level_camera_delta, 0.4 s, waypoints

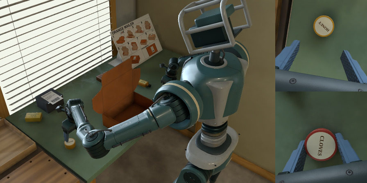R 179 1144 1572, -17 97 14, 62 0 78, 54. L -313 1052 1068, -18 97 14, 62 0 78, 80. Base. Camera 1165, 0 60 80, 100 0 0

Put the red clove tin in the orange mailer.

R469437442500500500485 L500500500 B500500500
